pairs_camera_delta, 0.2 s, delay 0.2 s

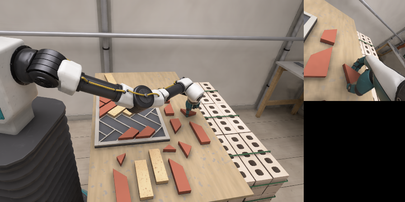R 212 64 1164, -8 82 57, 30 -52 80, 44, tips 15 15 124, 24 73 126, 7 74 125, -10 41 61, -21 40 55. Base. Camera 1616, 8 -82 -57

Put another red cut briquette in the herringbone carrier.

position x=+1 y=-3 z=-2 grip=-15 thumb thumb_x=+1 thumb_y=+8 thumb_z=-1 index index_x=+0 index_y=-4 index_z=-1 middle middle_x=+0 middle_y=-4 middle_z=-1 ring ring_x=+0 ring_y=+0 ring_z=-2 little little_x=+0 little_y=+0 little_z=-2 | base forward=+0 left=+0 turn_left=+0.0
